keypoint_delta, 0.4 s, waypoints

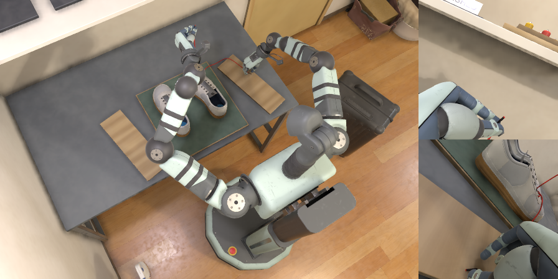R 284 1472 890, 1 100 0, -90 1 -43, 9, tips 13 24 105, 13 55 105, 5 37 62, -9 33 55. L 10 1016 775, 45 27 85, 88 1 -47, 0, tips 11 -35 106, 14 -45 106, 5 -38 54, -8 -36 48. Base. Camera 2260, 6 94 35, 100 -6 0

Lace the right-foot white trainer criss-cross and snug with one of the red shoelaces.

R500488500500500500500500500t500500500i500500500m500500499r500500500 L501501500504500498496499502t502488496i502510497m500500500r500500501 B500500500
